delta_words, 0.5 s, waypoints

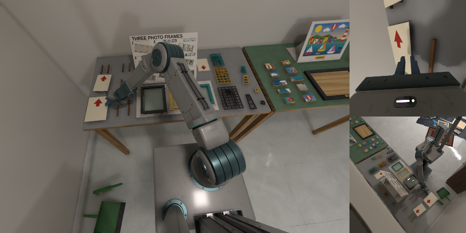R -416 763 488, -76 65 -7, 65 76 6, 14. Base. Head -6 62. Camera 796, 0 88 47, 100 0 0

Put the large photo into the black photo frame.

R left 19 down 24 near 3 ccw 1 B500500500
